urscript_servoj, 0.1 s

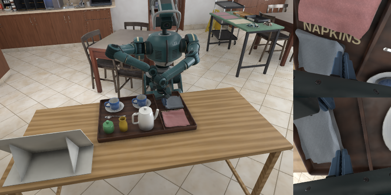R joints 111 36 -125 125 -94 46 -94, 372 -78 55, 11 28 -96, 3 -96 -27, 2. L joints 94 -13 -111 51 -71 89 64, 476 -70 53, -13 18 -97, 4 -98 -19, 3. Torso joints 355. Base. Camera 1583 -268 863, -83 5 -56, 9 100 -4
servoj([1.9292, 0.6304, -2.1735, 2.1774, -1.6468, 0.8069, -1.6467]) # right
rq_move(250) # right
servoj([1.6422, -0.2304, -1.9334, 0.8957, -1.2466, 1.5472, 1.1199]) # left
rq_move(249) # left
set_torso([0.355])
set_base([0.000, 0.000, 0.0000])

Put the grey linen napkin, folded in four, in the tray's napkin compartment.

servoj([1.9307, 0.6388, -2.1761, 2.1805, -1.6471, 0.8071, -1.6528]) # right
rq_move(247) # right
servoj([1.6401, -0.2390, -1.9328, 0.8837, -1.2460, 1.5495, 1.1180]) # left
rq_move(246) # left
